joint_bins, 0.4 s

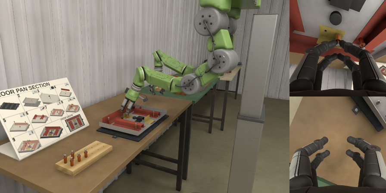R joints 0 -5 44 74 119 149 76, 493 -197 969, 0 0 -100, 73 69 0, 43, tips 19 -30 147, 18 30 147, -18 29 146, -18 -29 146. L joints -12 -23 59 63 16 -90 -36, 546 148 923, 41 10 -91, -26 96 -1, 3, tips 19 10 147, 18 -9 146, -18 -6 146, -18 6 146. Torso joints 826. Base. Camera -124 1178 1352, 45 -85 -27, -88 -47 2

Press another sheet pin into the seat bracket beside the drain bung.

128 130 127 127 128 128 128 87 128 128 128 128 128 128 128 128 128 128 128 128 128 130 125 126 126 133 127 0 128 122 124 128 136 123 128 137 123 128 120 122 128 128 128 128
